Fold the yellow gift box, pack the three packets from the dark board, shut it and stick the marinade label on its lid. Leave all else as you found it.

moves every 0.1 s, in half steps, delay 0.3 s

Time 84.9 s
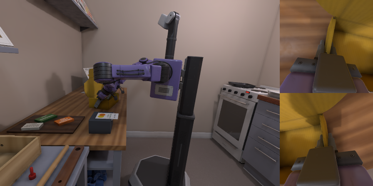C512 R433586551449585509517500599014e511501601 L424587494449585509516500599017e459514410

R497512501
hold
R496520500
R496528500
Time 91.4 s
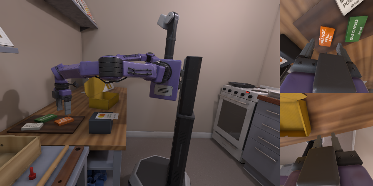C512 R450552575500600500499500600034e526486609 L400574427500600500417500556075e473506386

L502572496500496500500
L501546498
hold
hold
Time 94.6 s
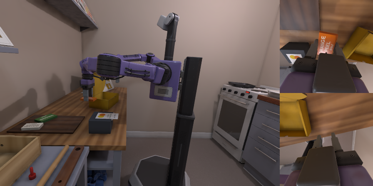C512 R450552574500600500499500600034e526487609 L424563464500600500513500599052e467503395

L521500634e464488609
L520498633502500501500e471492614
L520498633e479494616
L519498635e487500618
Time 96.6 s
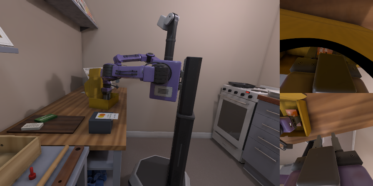C512 R450552575500600500499500600034e526487609 L435590532500600500518500598052e458516454

hold
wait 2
L500476500
L500432500
L499392497e496444489
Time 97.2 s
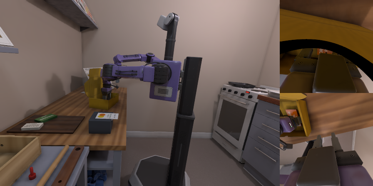C512 R450552575500600500499500600034e526487609 L435590532501600500518500598078e458516454

L499370493e498436481
L496386467
L489422429
L484460393e488474393
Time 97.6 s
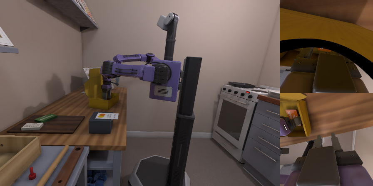C512 R450552575500600500499500600034e526487609 L435578532500600500518500598078e458508452

L481482372e491490377
L480492363e499496376
L480494363e508494378
L482496364e517500380
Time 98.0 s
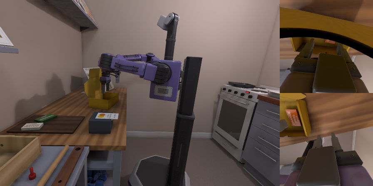C512 R450552575500600500499500600034e526487609 L433565520500600501518499598078e456502436

L481496365e525506381
L480498363e533506387
L480498363e539508393
L478498364497498501500e546508398
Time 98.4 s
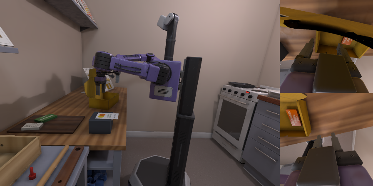C512 R450552575500600500499500600034e526487609 L430564497500600501518499598078e458502415

L472496366497492501500e548508408
L458498377495482506500e543506427
L442502393490466511500e527508455
L427506415488454516500
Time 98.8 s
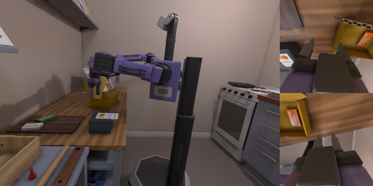C512 R450552575500600500499500600034e526487609 L426563474499600501517499599078e466503397

L421506437487446518500
L422506450488444521500
L423504457488442521500
L423504457487442523500
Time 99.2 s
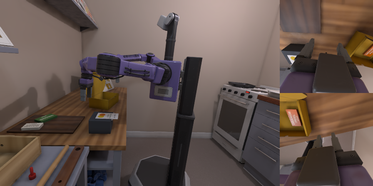C512 R450552574500600500499500600034e526487609 L416563456493600495497504600078e469504391

L423504457487444523500
L423506457487444523500e479500535
L425506458487444523500e477504540
L427506457488444521500e478504543
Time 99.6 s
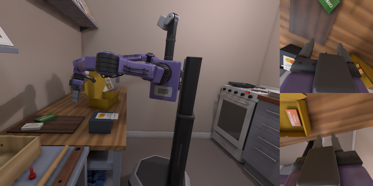C512 R450552575500600500499500600034e526487609 L402564448485598484462509592078e467502396

L427504457488444521500e476500551
L426504456487444523500e476502557
L426504459487444523500e473508567
L432518461488446521500e473524571
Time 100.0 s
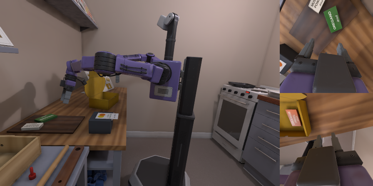C512 R450552575500600500499500600034e526487609 L389565441481594471433509574078e462503403

L439540465489452519500
L455548474492466516500
L474534485495480511500
hold
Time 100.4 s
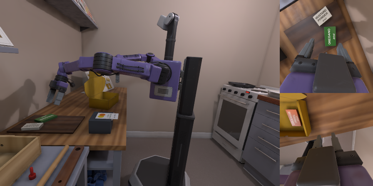C512 R450552575500600500499500600034e526487609 L377567433482589458412504547078e458506415

hold
hold
hold
L500536496
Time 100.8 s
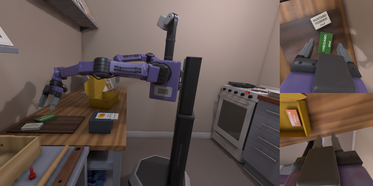C512 R450552575500600500499500600034e526487609 L373572431482587454407500536078e456509420

L500568491500498500500
L501584489
L499572493500498500500
L501544498
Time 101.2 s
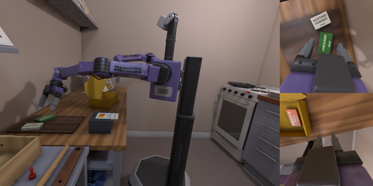C512 R450552575500600500499500600034e526487609 L373575431482587454407500536078e456511421

L502520501
hold
hold
hold
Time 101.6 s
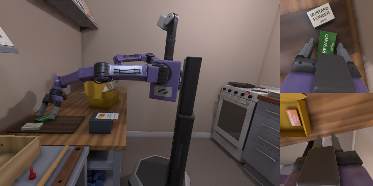C512 R450552575500600500499500600034e526487609 L372586430483587453406500535078e456515423

L500500500500500500472
L500500500
hold
hold
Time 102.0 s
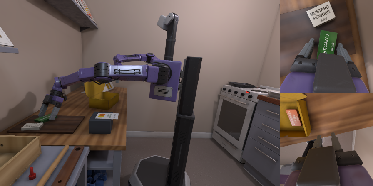C512 R450552575500600500499500600034e526487609 L373587430483587453406500535078e456515423

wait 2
L500492500
L504454502500502500500e503478479
L511414505500508500500e505456460
L530402516500526500500e520438425
L554420530500542500500e531440406
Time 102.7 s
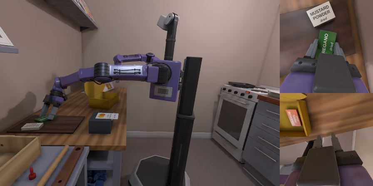C512 R450552575500600500499500600034e526487609 L373586430483587453406500535054e456514422

L573448538501556498500e539454399
L579470544501560498500e541472407
L578480545499562497500e540488419
L580484546499562497500
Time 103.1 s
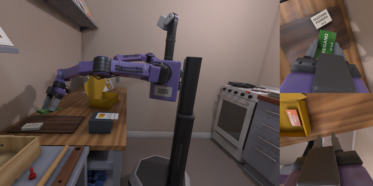C512 R450552575500600500499500600034e526487609 L378571433474586457413499550054e460504407

L580484546499562497500
L582484547501562498500
L581484549500562500500
L581484549500562500500
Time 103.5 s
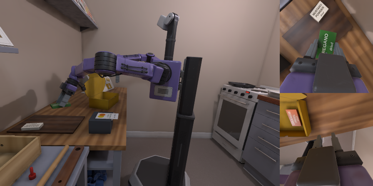C512 R450552575500600500499500600034e526487609 L392567441461587469438500578054e468502394

L581484549500562500500
L583484550501564498500e537518458
L586484558501564498500
L584486570499560497500
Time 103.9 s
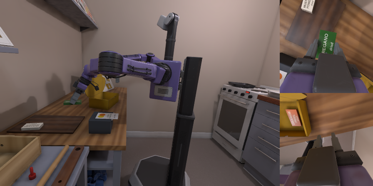C512 R450552575500600500499500600034e526487609 L406565449452586485470500595054e475503385

L571490593500548500500
L557492615500534500500
L538496631
L528498634e426472607
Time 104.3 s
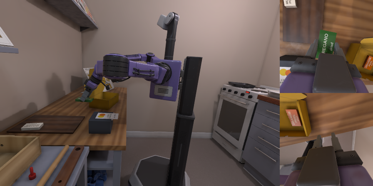C512 R450552574500600500499500600034e526487609 L420562459450587503506500600054e478504381

L522500636
L521500638
L520502637e450480631
L519512630e461492630
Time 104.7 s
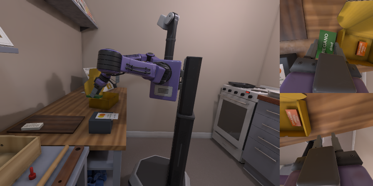C512 R450552575500600500499500600034e526487609 L427561481451587508517500599054e466499398

L514548602e470518601
L509586566e478542576
L505618531e483558545
L502626510e487568527
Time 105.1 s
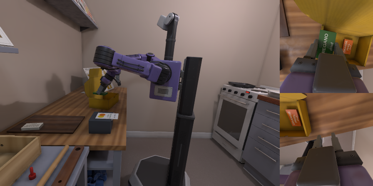C512 R450552575500600500499500600034e526487609 L430562505451587508517501599054e458497420

L500606500
L501574498
L501540498
L502518496
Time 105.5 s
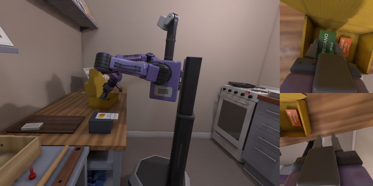C512 R450552575500600500499500600034e526487609 L431581511451587508517500599054e456507428

hold
hold
hold
L498502499500500500518
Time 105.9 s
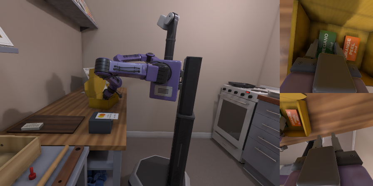C512 R450552575500600500499500600034e526487609 L431588511451587509517500598054e455509428

hold
hold
hold
L500492500
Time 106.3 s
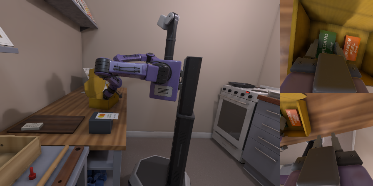C512 R450552575500600500499500600034e526487609 L431589511451587509517500598072e455509428

L500454500
L501410498e506454483
L499380493499500497500e510438474
L499380479499500493500e513444462
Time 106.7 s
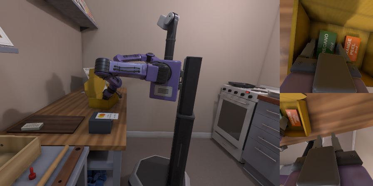C512 R450552575500600500499500600034e526487609 L431587510451587509517500598072e455508428

L493412444497500483500e518460433
L486450407495500473500e524484407
L483478380492500465500e529502396
L481490370492500461500e535510393
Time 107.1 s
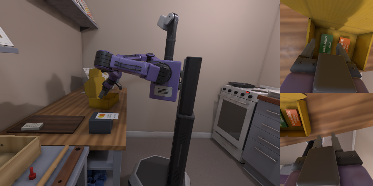C512 R450552575500600500499500600034e526487609 L431567507454588508517500598072e458499421

L482492368492500461500e538510405
L482494368494500462500e540512415
L480494369494500462500e538514427
L475494369493498464500
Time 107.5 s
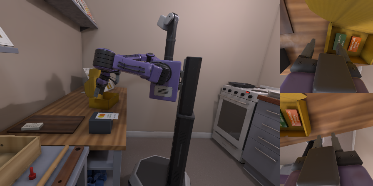C512 R450552574500600500499500600034e526487609 L428564486474596505518500598072e463500403

L460496373493494472500
L446500380494488484500
L428504389497484496500e521514470
L417506395497480505500e519516474
